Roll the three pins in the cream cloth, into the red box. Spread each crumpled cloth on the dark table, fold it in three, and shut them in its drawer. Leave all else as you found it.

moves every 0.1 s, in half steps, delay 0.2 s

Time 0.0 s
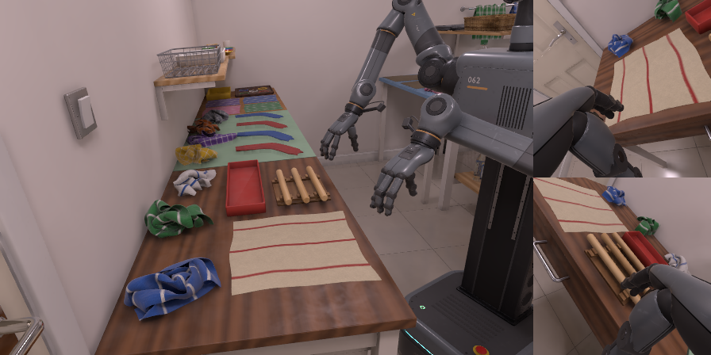C524 R559610540499600500411499454096t517487622i529606624m506607625r482607621e626498592 L570605440500600501588500547096t517513622i529394623m506393625r482393621e655579387

hold
R500494500 L500494500
R500482500e500482500 L500482500e500482500
R500466500e498466500 L500466500e500464500
R502454500e502456500 L500454500e500456500
R502450500e508454499 L502450500e498456500
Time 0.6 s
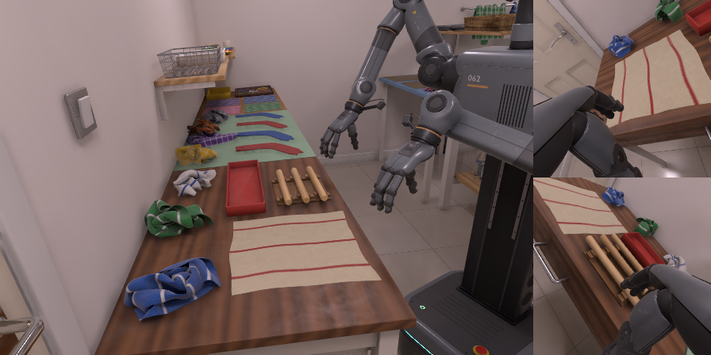C524 R559607540499600500411499454096t517487622i529606624m506607625r482607621e627496592 L570602440500600501588500547096t517513622i529394623m506393625r482393621e655578387

R500450500e508454499 L502450500e498456500
R500456500e502458500 L500456500e500458500
R500460500e498460500 L500460500e500460500
R500464500e494460501 L500464500e502460500
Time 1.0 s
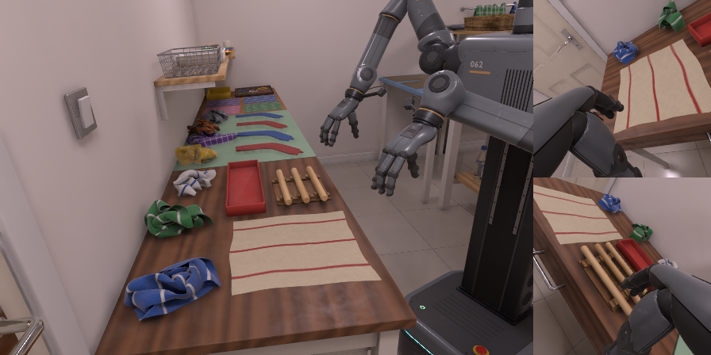C524 R559596541499600500411499454096t517487622i529606624m506607625r482607621e628486591 L571591440500600501588500547096t517513622i529394623m506393625r482393621e655568387

R500476500e485466504 L500476500e504466501
hold
R500498500
L500500500
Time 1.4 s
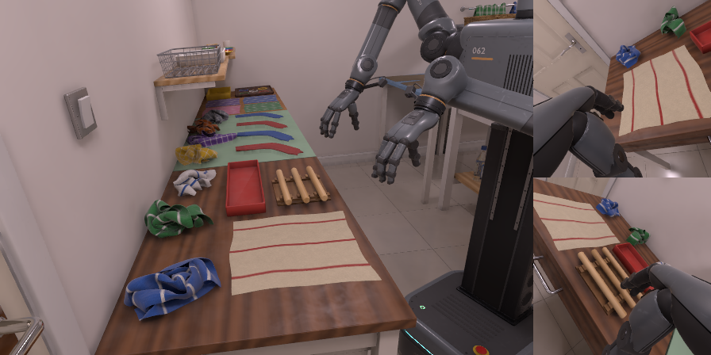C524 R559590540499600500411499454096t517487622i529606623m506607625r482607621e626478592 L571585440500600501588500547096t517513622i529394623m506393625r482393621e655559387

hold
hold
R500500500
R499500496500498502500
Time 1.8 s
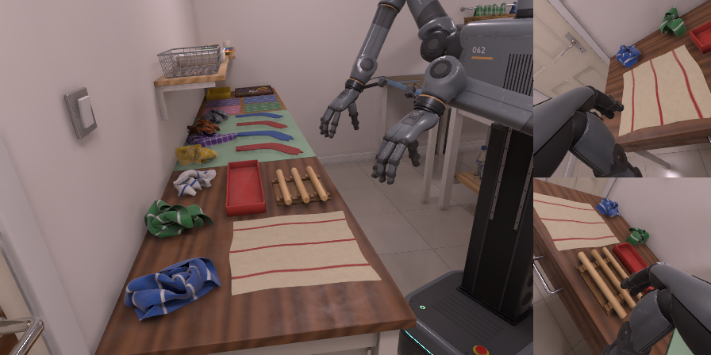C524 R559590540499600500411499454096t517487622i529606624m506607625r482607621e626478592 L571585440500600501588500547096t517513622i529394623m506393625r482393621e655559387

R494502485497496504500
R490502470495492505500
R488502458495490507500
R483500447494488511500e464528515
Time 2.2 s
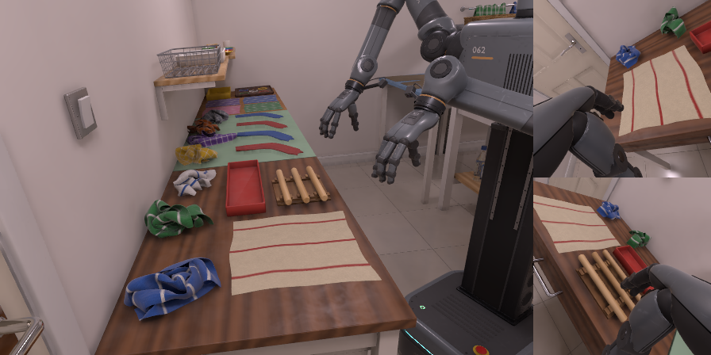C524 R559590539498600499412498452096t517487622i529606623m506607625r482607621e625478592 L571585440500600501588500547096t517513622i529394623m506393625r482393621e655559387

R481500437492486513500e458540524
R480498427490486517500e452550526
R479496422487488518500e450560525
R477492420487490518500e450570525
